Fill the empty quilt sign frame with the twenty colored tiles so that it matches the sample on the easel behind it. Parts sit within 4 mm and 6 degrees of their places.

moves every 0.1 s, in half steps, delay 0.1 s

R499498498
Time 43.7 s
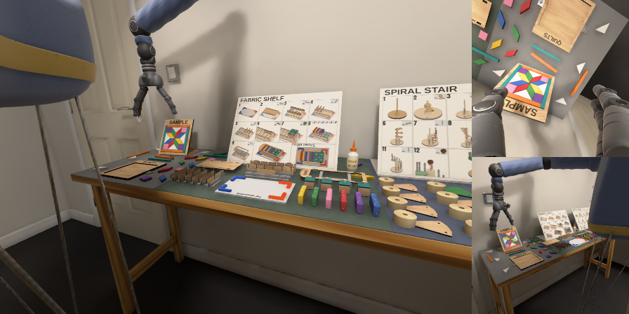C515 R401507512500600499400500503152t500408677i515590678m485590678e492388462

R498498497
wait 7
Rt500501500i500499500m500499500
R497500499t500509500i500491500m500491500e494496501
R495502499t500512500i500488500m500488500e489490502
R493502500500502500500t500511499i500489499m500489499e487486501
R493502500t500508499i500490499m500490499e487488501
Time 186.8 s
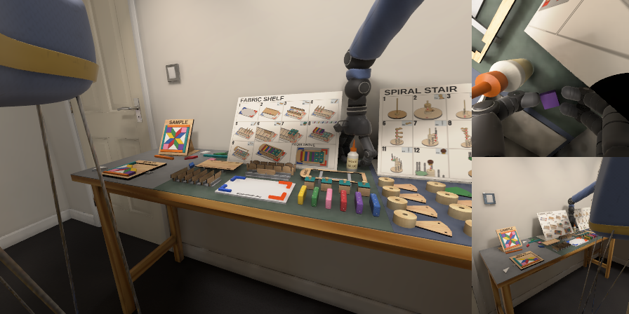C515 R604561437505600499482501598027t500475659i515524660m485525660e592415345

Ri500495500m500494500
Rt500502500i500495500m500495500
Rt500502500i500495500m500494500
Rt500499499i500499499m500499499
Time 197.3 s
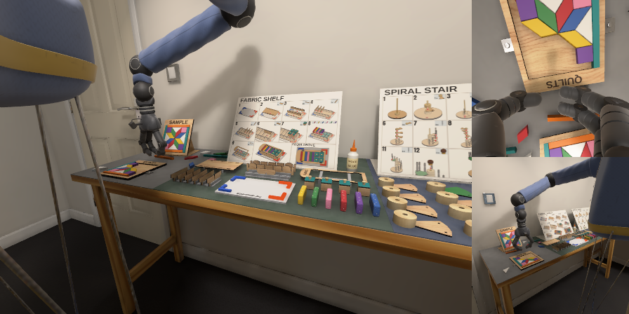C515 R419552477501600502430499571026t500475659i515524661m485524661e514421455

R626496533498534501500e604496444
R626500538500534500500e594500443
R624506542500532500500e583504445
R622510547498532501500e572504449
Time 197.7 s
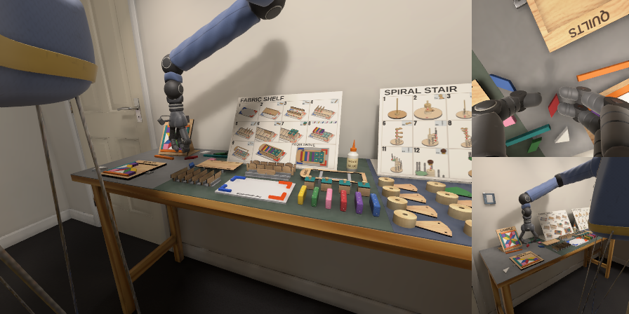C515 R446552486500600502449499586026t500475659i515524661m485524661e534420443

R617514554498530501500e557502458
R610516558500528500500
R590518552500524500500
R569518539500518500500
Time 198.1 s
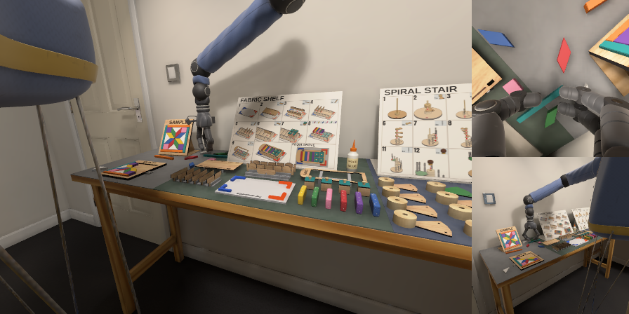C515 R469556497499600500468500595026t500475659i515524661m485524661e544421435

R539510524502510499500
R515504510
hold
R496498498
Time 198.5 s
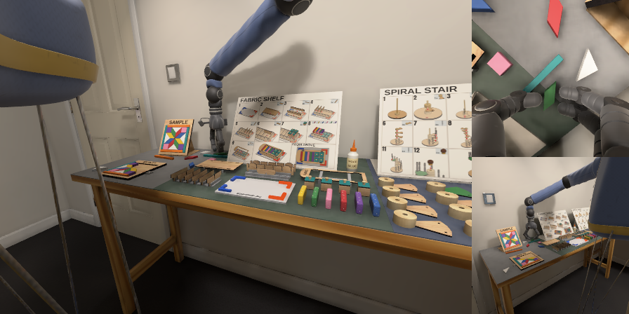C515 R475558501500600500472500596026t500475659i515524661m485524661e545423434

R496498498500500500500
hold
hold
hold
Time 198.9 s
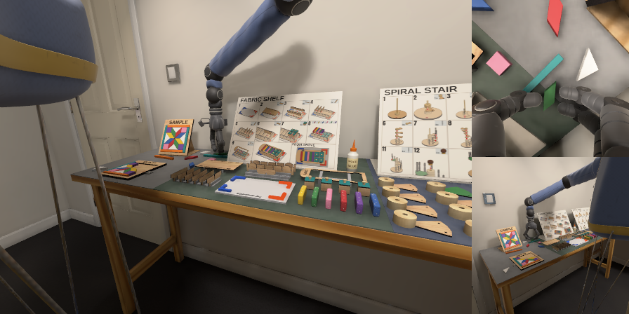C515 R475559501499600500472500596026t500475659i515524661m485524661e545423434

hold
hold
R496496498
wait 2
R497496499
hold
Ri500499500m500499500
R498502497t500502499i500498499m500498499
R500506496t500503500
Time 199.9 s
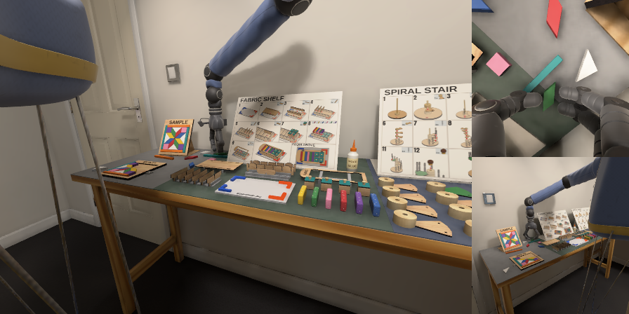C515 R474558501499600500472500596026t500475659i515523661m485523661e545423434

R500510496t500502499i500498499m500498499
R498508497t500503499i500497499m500497499
R496504498t500499500i500499500m500499500e497504502
Rt500501500i500499500m500499500e496496505
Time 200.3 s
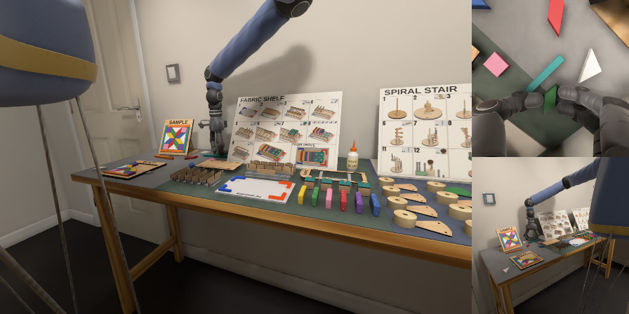C515 R474561500499600500472500596020t500478658i515520659m485520659e545424434

Rt500500501i500501501m500501501
hold
hold
hold
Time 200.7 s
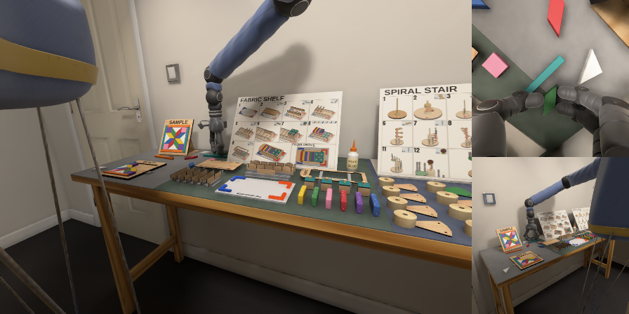C515 R474561500499600500472500596021t500478659i515521660m485521660e544423434

Rt500505500i500495500m500495500
hold
Rt500505500i500495500m500495500
Rt500499500i500495500m500495500
Rt500500499i500499499m500498499
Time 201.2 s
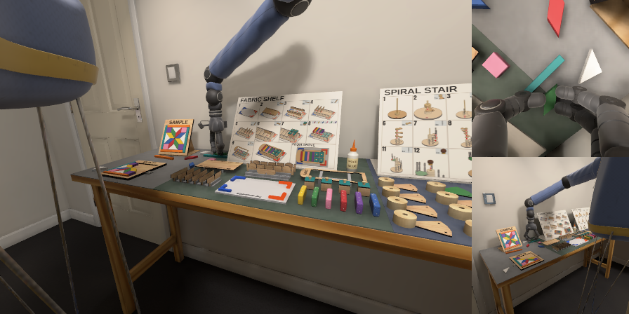C515 R474561500499600500472500596013t500481659i515517661m485517661e544423434

Rt500503498i500498498m500498498
Rt500505497i500498498m500498498
Rm500497498
Rt500506497i500496498m500496498
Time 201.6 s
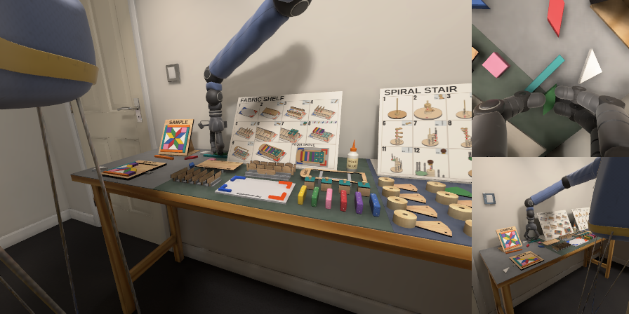C515 R474561500499600500472500596013t500481659i515517660m485517660e544423434

hold
hold
R499494498
R498492497
R493484495500496500500
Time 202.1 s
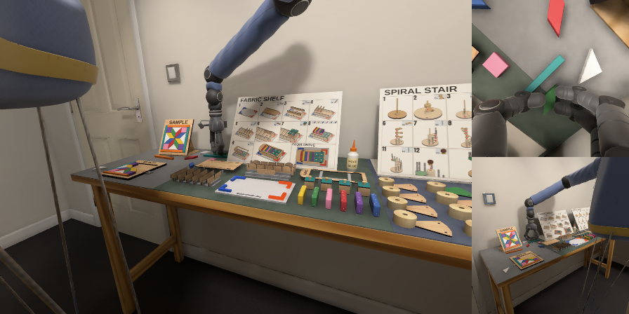C515 R474560500499600500472500596013t500481659i515517660m485517660e545423434

R481480488500490500500
R454478473502474499500
R424480454502456499500
R401484442500442500500e464488530
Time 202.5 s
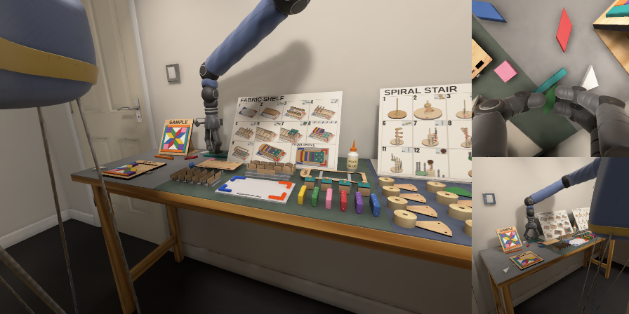C515 R465557495499600501455499589013t500481659i515517660m485517660e543421436

R388488435500436500500
R379490436500432500500
R376492438500430500500e429500548
R375494443499432498500e420496553
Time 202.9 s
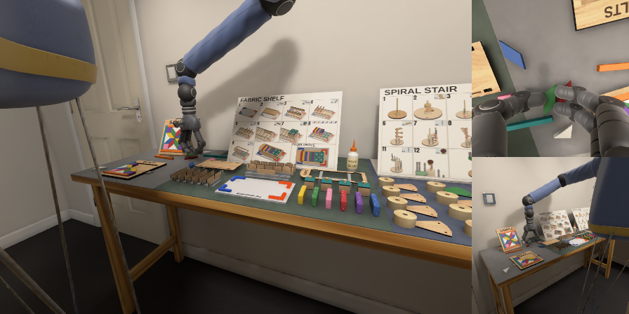C515 R438555480499600501414499552013t500481659i515517660m485517660e531419445

R374496446499434498500e409496555
R374498446497434499500e403506552
R373494449498434501500e396502549
R374500446498434501500e390506545
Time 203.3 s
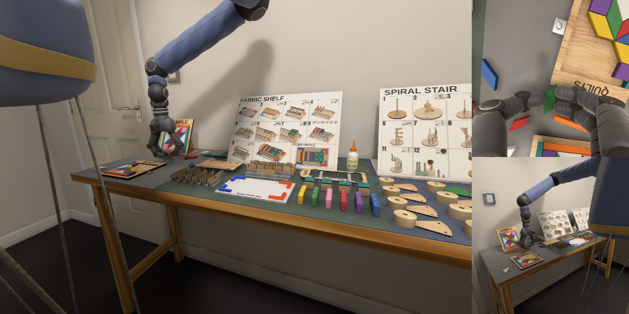C515 R411555470500600500400500505013t500481659i515517660m485517660e509418457

R379500450500438500500e390502541
R394502457500448500500
R421506467500460500500
R454504480498476501500
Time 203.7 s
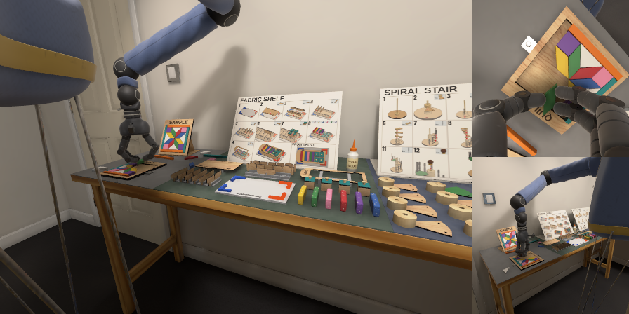C515 R393556462500600500404500473013t500481659i515517660m485517660e488419464

R481502490500490500500
hold
hold
R497498499
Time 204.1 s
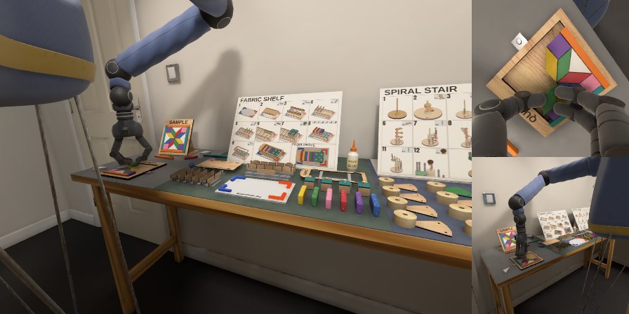C515 R390556461500600500405500468013t500481659i515517660m485517660e486420465

hold
hold
R499498498
hold
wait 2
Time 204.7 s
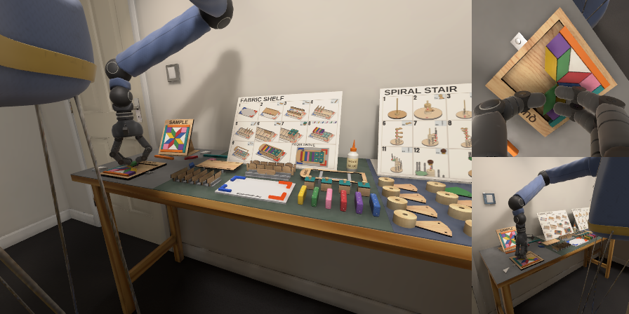C515 R390556461500600500405500468013t500481659i515517660m485517660e486420465

hold
R500502500500498500500
R502506499
R501508497
R498508497
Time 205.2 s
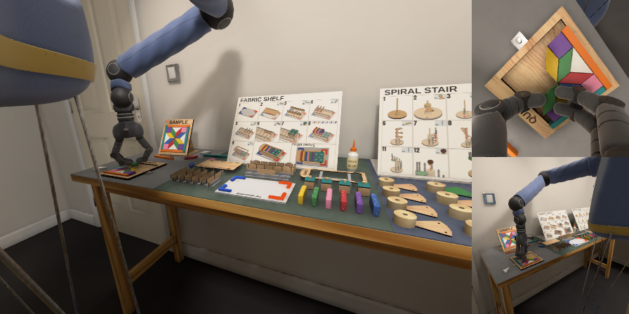C515 R391558461500600500405500467013t500481659i515517660m485517660e486421465

R496506498
hold
R497500499
hold
hold
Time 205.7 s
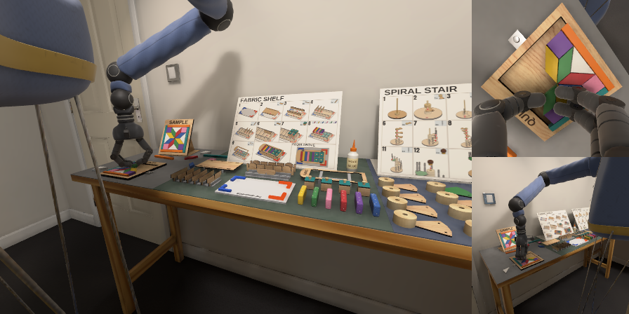C515 R390559461500600500405500467013t500481659i515517660m485517660e486422465

Rt500504498i500497499m500497499
R498496497t500501499i500499499m500499499
R498494497t500499500i500501500m500501500
R501492497500498500500t500498500i500502500m500502500
R511482498500496500500t500496500i500504500m500504500
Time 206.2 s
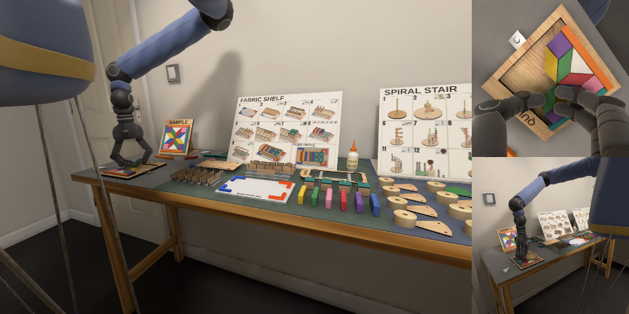C515 R390558461500600500406500467015t500480659i515517660m485517660e486421465

R526470497500494500500t500490501i500511500m500511500
R553464495500486500500t500488500i500513500m500513500e553462488
R581466492500478500500e577458478
R602476492500472500500e599468468
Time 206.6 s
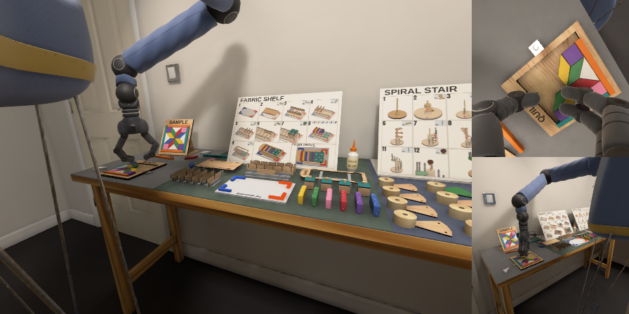C515 R401552460500600500409500458039t500468659i515530660m485530660e497414462

R612488490499470498500e605476462
R615496491499468498500e604482456
R613496492499468498500
R614506489499468498500e601486446
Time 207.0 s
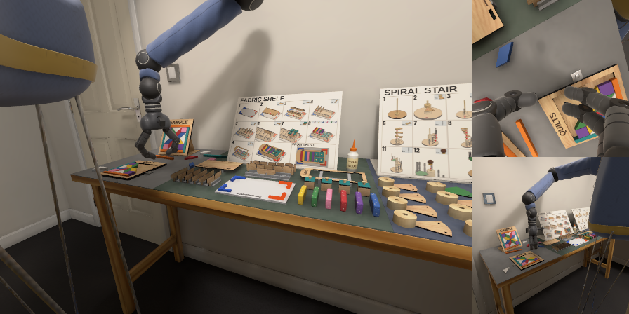C515 R429551458500600500424500435042t500467659i515531660m485531660e519410453

R609510492500470500500e592488447
R593526492499474498500
R575538493499480498500e569534455
R546536496500488500500e553554460
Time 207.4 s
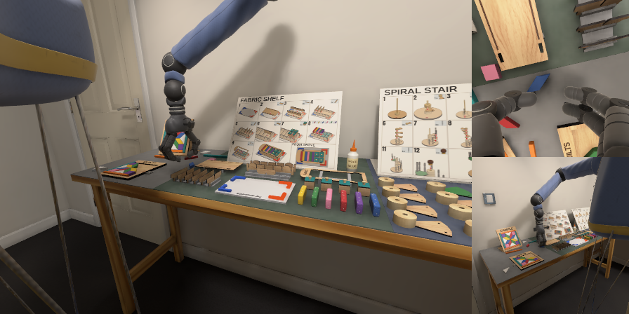C515 R448557457500600499436499423042t500467659i515531660m485531660e535411442

R522528499502494499500e528546477
R505518497
R496506498
hold
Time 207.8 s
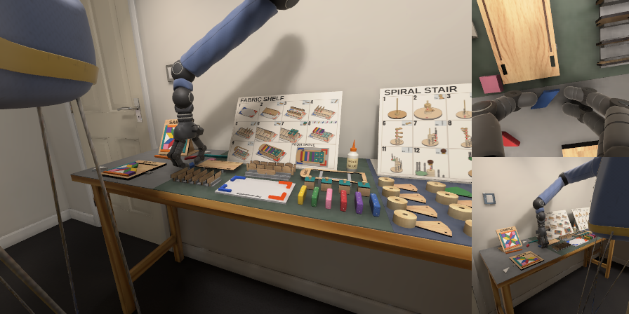C515 R449561457500600500437500422042t500467659i515531660m485531660e539416439

hold
hold
R501498502500502500500t500507500i500495500m500495500
R503498501500504500500
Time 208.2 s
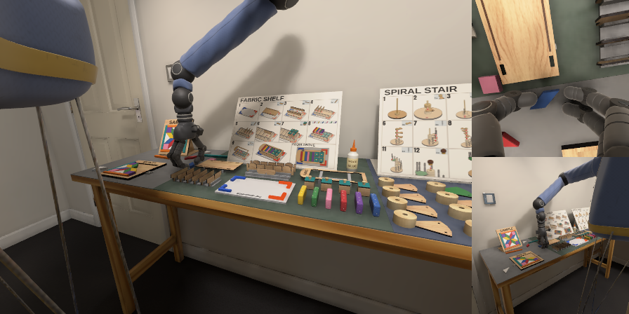C515 R449561457500600500437500422040t500468659i515530660m485530660e539416439

Ri500495500m500495500
R499496498t500503500i500495500m500495500
Ri500495500m500495500
Rt500502500i500495500m500495500
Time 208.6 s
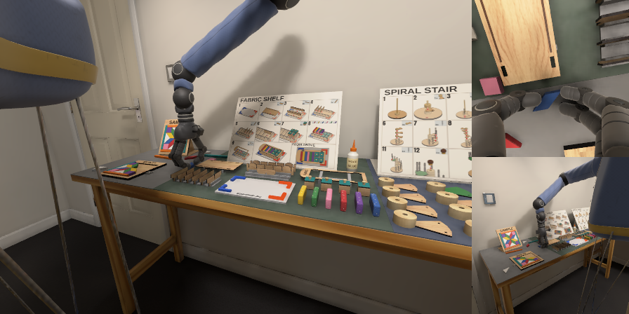C515 R450561458500600500436500423026t500474659i515523660m485523660e539416439

Rt500503500i500495500m500495500
Rt500503500i500495500m500495500
Rt500504500i500495500m500495500
Rt500504500i500495500m500495500
